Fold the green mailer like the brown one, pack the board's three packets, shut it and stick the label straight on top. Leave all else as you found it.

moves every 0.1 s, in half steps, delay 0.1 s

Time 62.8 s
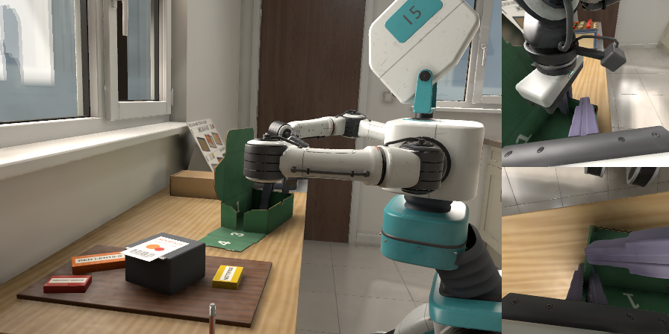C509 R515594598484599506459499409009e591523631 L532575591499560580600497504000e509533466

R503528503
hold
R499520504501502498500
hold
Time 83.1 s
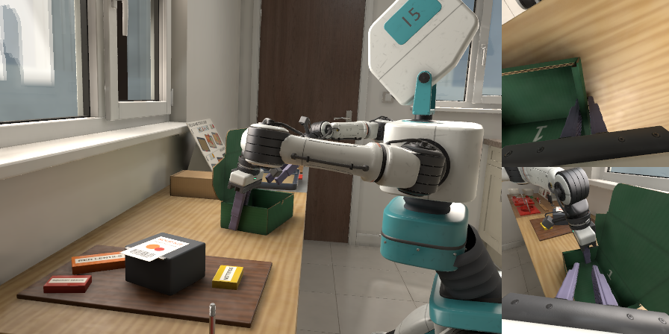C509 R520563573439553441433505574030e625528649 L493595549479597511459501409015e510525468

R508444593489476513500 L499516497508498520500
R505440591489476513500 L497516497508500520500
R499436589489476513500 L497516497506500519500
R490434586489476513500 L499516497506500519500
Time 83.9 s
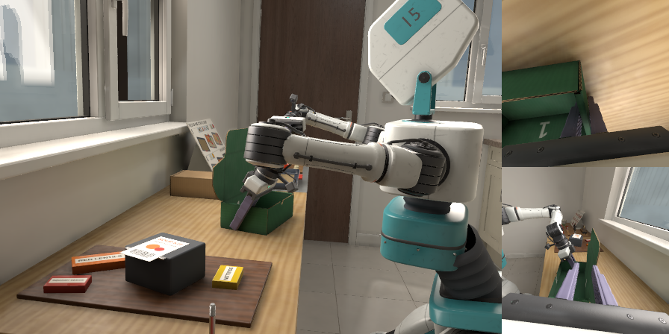C509 R515535607456530415411500546030e618536647 L493595549457588520459501409015e510525462

R442482472496490505500
R465494479
hold
R496504500
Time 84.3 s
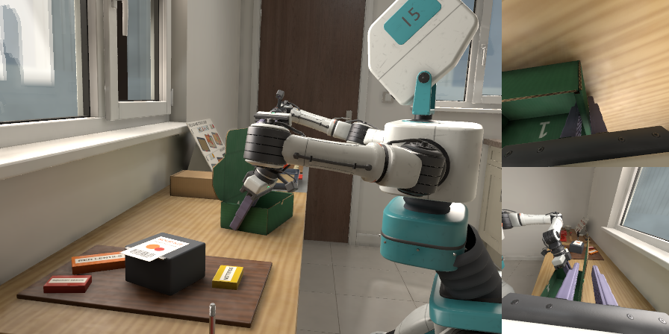C509 R506531604460526412409498540030e601533639 L493595549457588520459501409015e510525462

hold
hold
hold
R497504503
R495504502
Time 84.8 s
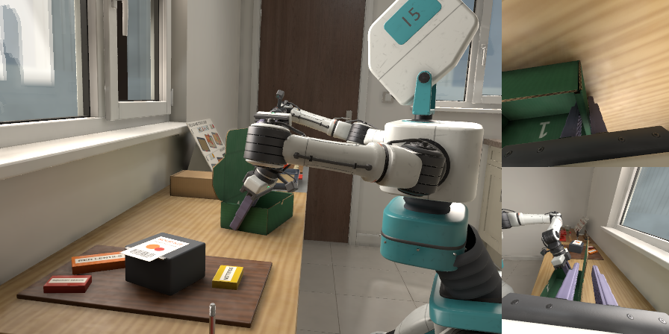C509 R506531604460526412409498541030e602533639 L493595549457588520459501409015e510525462

R496504500
hold
hold
R491508484
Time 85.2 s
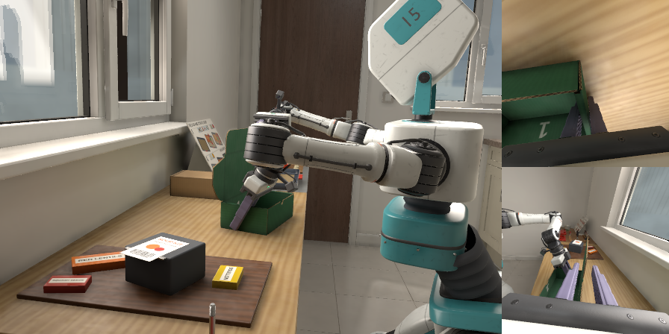C509 R506532604460526412409498541030e601533639 L493595549457588520459501409015e510525462

R485512467
R480514461e497504497
R482512463500500500470e497502497
R487508478e497504497
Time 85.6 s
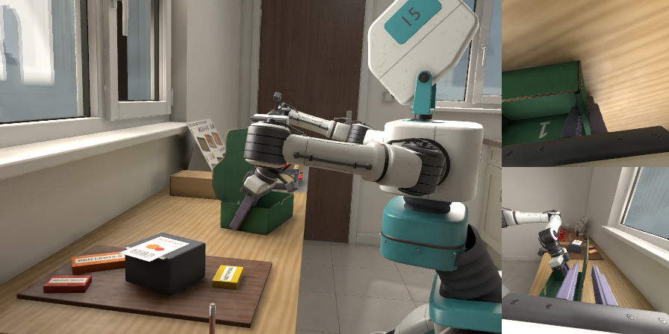C509 R503534597460526412409498541030e601534639 L493595549457588520459501409015e510525462

R494504493e496504499
R497500501e504498500
hold
hold
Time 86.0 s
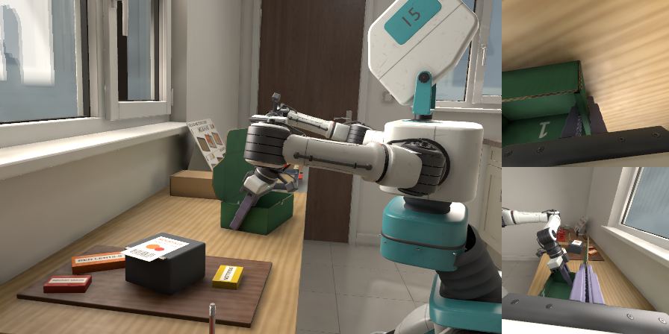C509 R502534595460526412409498541002e600534639 L493595549457588520459501409015e510525462

R497502501500500504500
R503504499509500522500
R510504495519500541500
R513506494522500551500
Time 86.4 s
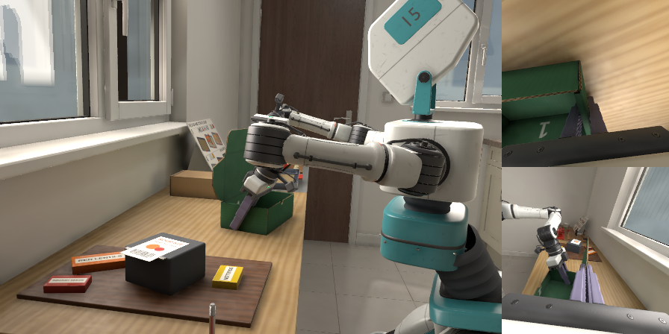C509 R503534595457526414410486541002e602535640 L493595549457588520459501409015e510525462

R512508496523500553500
R510510495525500554500
R510512497525500554500
R508514496525500554500
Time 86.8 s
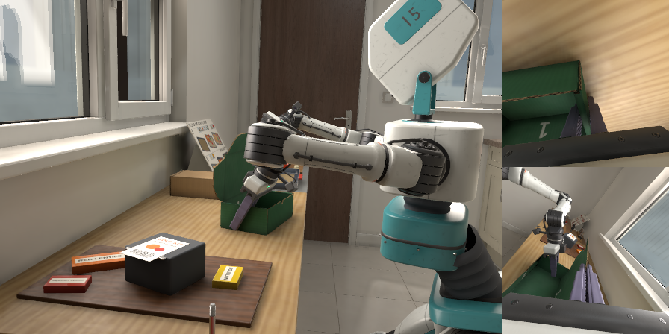C509 R506535593448522418423446534002e612541645 L493595549457588520459501409015e510525462

R507516498525500554500
R505518498525500554500e532532506
R503518499525500554500
R503520499525500554500
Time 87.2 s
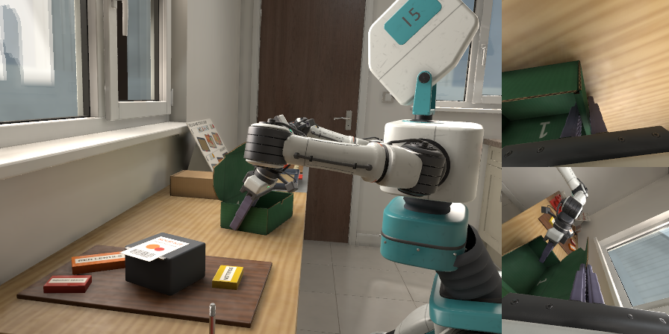C509 R509538592440513421452415522002e620549646 L493595549457588520459501409015e510525462

R503520499525500554500
R500520500524500551500
R497518501520500544536
R496506500504500508500
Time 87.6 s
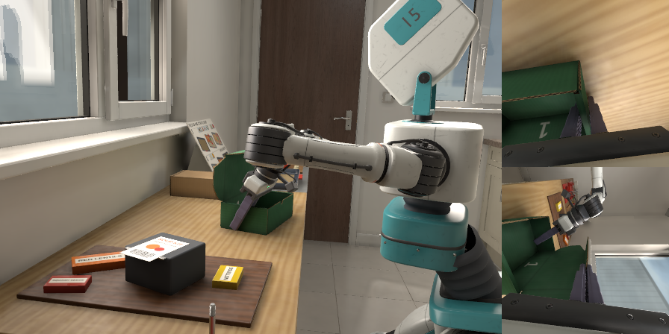C509 R510541592437503422489401505002e624558645 L493595549457588520459501409015e510525462

R495494502485500467500
R493486502476500444500
R492486504475500442500
R490484505475500442500e476444506
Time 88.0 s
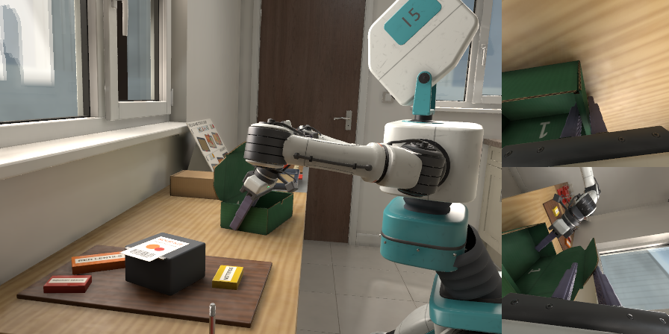C509 R509540592439509422466407515038e623555646 L493595549457588520459501409015e510525462

R488486504476500444500
R492492504485502465500
R497500501494502487500
hold
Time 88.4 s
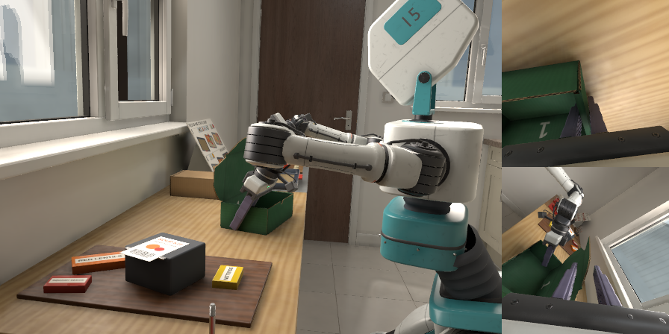C509 R508537593443518420439425527038e618546646 L493595549457588520459501409015e510525462

R497502501
R501500509 L498516495498500499511
R526494544501500498500 L498506495
R551490576503502493492 L502488494
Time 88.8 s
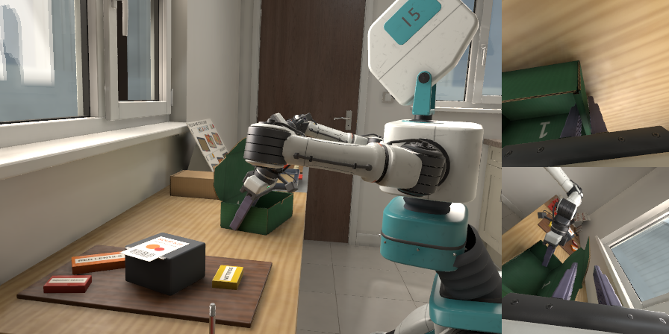C509 R509537594443518420439426527038e619546646 L493595549457588521459501409015e510525462

R546496577510508474500 L518452487
R528508557519514454500 L535414481
R514514542525518445500 L543402476500498500500
R508518535525520445500 L537408469498496499500e515446482
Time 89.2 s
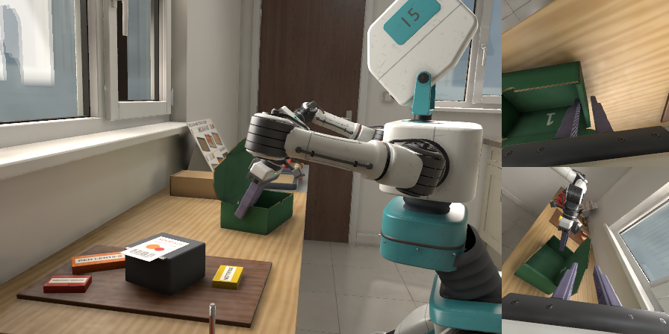C509 R517537609444539427425440526031e625538649 L498582546457588520459501409026e511520460

R506520534525520445500 L507426441498490499500
R507520533523520444500 L473446413499482497500
R503520531523520444500 L441468399499476497500
R505522532525518445500 L423480403499474497500
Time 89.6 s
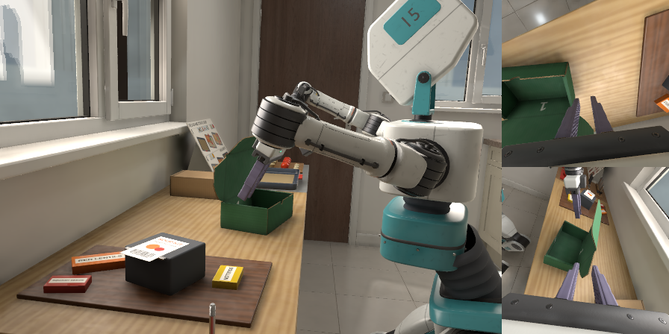C509 R519541616457571444410470531030e617525646 L497568532456589516468501405026e514512450

R505522532525518445500 L409492413499474497500
R506518530523518449500 L400496420499474497500
R504510518514512467500 L395500427498474499500e510506472
L394502429498474499540
